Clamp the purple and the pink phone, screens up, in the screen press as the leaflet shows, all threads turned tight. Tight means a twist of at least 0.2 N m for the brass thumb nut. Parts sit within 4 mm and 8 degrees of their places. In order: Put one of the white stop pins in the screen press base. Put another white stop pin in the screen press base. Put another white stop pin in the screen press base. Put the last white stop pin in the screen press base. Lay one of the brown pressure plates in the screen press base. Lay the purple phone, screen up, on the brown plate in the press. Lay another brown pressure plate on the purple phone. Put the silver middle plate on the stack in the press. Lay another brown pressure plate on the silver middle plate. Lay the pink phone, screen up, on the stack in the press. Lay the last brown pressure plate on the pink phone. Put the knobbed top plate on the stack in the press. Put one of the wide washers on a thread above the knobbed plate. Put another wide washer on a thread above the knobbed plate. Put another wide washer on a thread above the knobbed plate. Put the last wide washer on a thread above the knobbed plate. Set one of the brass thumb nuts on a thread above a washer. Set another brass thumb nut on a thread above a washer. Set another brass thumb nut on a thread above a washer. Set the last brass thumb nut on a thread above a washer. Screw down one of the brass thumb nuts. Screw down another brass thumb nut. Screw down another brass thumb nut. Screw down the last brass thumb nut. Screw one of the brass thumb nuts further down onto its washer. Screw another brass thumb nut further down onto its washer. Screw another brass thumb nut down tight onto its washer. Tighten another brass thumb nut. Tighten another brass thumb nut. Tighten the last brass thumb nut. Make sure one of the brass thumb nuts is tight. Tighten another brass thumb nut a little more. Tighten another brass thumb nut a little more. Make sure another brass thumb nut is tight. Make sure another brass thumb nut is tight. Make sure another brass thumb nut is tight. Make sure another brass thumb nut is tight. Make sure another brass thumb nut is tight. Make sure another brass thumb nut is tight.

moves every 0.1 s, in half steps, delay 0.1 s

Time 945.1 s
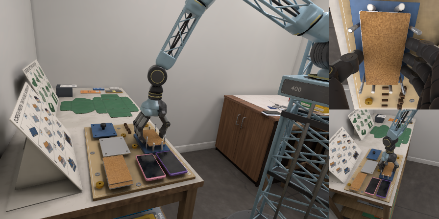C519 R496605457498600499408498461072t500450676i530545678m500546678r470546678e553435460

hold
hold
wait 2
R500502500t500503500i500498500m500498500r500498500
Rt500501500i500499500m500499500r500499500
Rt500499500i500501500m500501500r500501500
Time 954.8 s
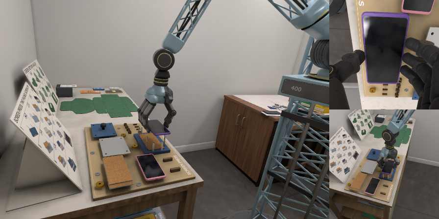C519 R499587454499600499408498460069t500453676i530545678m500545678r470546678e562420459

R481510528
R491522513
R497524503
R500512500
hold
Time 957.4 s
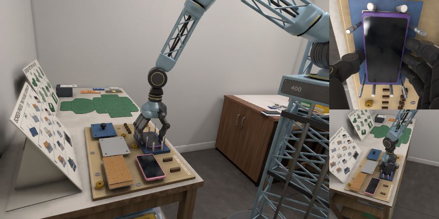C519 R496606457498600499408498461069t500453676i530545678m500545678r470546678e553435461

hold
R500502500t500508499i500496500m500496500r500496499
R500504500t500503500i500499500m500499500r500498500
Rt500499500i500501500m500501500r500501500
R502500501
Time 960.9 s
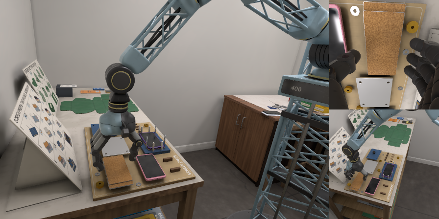C519 R469599398498600499408498461088t500443676i530554678m500554678r470554678e547446423

R504536501500498500500
R504542501
R500530500
R500516500
hold
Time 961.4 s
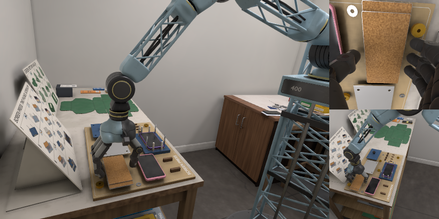C519 R470607398498600499408498460088t500443676i530554678m500554678r470554678e545452423

hold
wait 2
Rt500502500i500498500m500498500r500498500
Rt500505500i500495500m500495500r500495500
Rt500509500i500491500m500491500r500491500
Rt500511500i500489500m500489500r500489500
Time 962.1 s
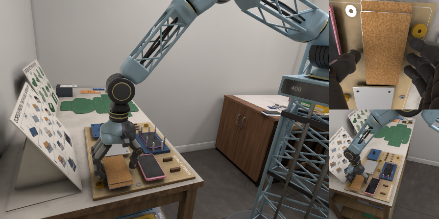C519 R470607398498600499408498460083t500445676i530552678m500551678r470552678e545452423

Rt500512500i500488500m500488500r500489500
Rt500501500i500499500m500499500r500499500
R502500501t500503500
Rt500506499i500499499m500499499r500499499
R500498500
R500488500t500506500i500496500m500496500r500496500
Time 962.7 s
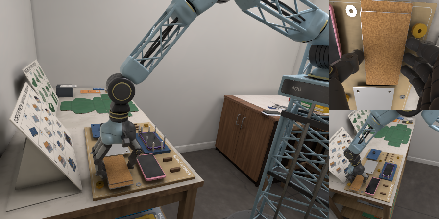C519 R470607398498600499408498460073t500450676i530546678m500546678r470547678e545452423

R502474501m500496500r500496500
R507458511t500506500
R512454523
R516462540
R524474552
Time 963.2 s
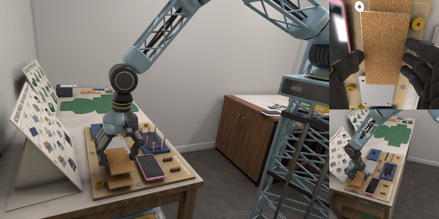C519 R471598402498600499408498460072t500450676i530546678m500546678r470546678e547445425

R529478567
R534478577
R539476586
R541476590
R541478593
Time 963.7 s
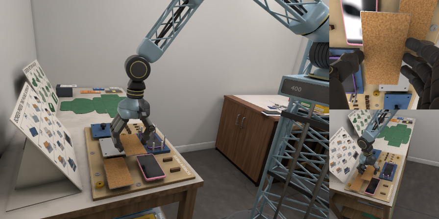C519 R481592424498600499408497460072t500450676i530546678m500546678r470546678e553432439

R543480594
R543484594
R543488592
R538490585
R534492574
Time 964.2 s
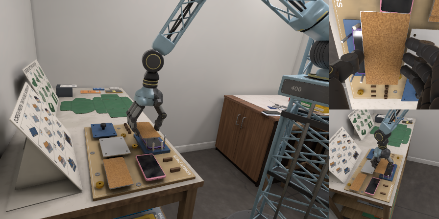C519 R491588446498600499408497460072t500450676i530546678m500546678r470546678e558425452

R526498556
R517506538
R508520518
R503526505
R500518500
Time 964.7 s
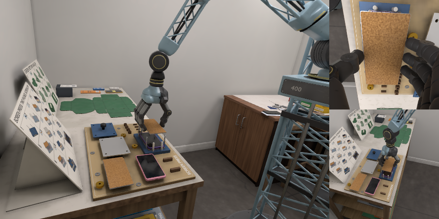C519 R496591457498600499408498460072t500450676i530546678m500546678r470546678e560424461

hold
hold
hold
R500504500
R500506500
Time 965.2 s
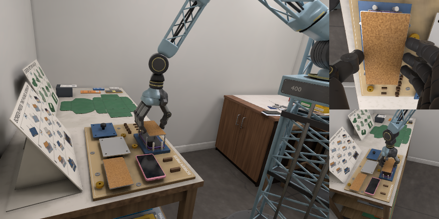C519 R496592457498600499408498460072t500450676i530546678m500546678r470546678e559425460

R500508500
R500508500
R500508500
R500508500
R500506500
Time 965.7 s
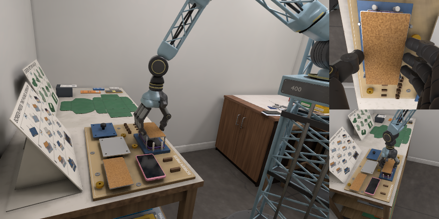C519 R496594457498600499408498460072t500450676i530546678m500546678r470546678e558426460

hold
hold
hold
R500512500
R500526500
R500536500
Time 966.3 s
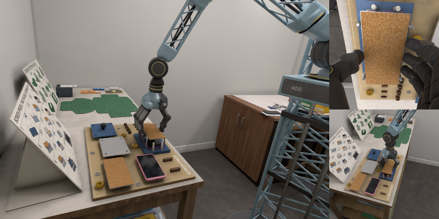C519 R496598457498600499408498460072t500450676i530546678m500546678r470546678e557429460

R500536500
R501532498
R503526500
R500514500
hold
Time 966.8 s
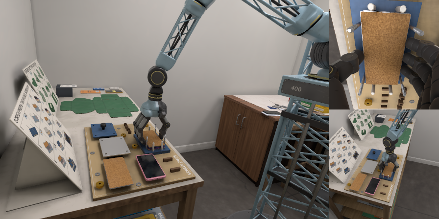C519 R496606457498600499408498460072t500450676i530546678m500546678r470546678e553435460

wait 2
R500500500t500503500i500498500m500498500r500498500
R502502501t500499500i500499500m500499500r500499500
Ri500501500m500501500r500501500
Rt500499500
Rt500499500i500502500m500502500r500502500
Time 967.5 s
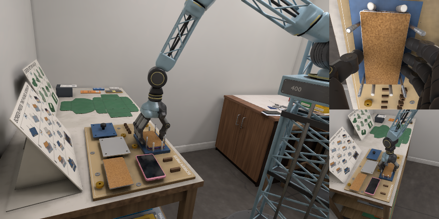C519 R496606458498600499408498460075t500448676i530547678m500547678r470547678e553435460

Rt500499500i500502500m500502500r500502500
Rt500495500i500506500m500506500r500506500
Rt500494500i500507500m500507500r500507500
hold
R500498500t500499500i500501500m500501500r500501500
R500482500t500498500i500503500m500503500r500503500
R501464498t500495500i500506500m500506500r500506500
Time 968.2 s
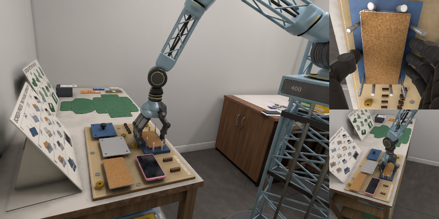C519 R496605458498600499408498460086t500444676i530553678m500553678r470553678e554434460

R497446497500510500500t500491500i500510500m500510500r500510500
R493438496500520500500t500489500i500511500m500511500r500511500
R485450493500534500500t500488500i500512500m500512500r500512500
R479470490498548499500t500490500
R472486487498558499500e495500466
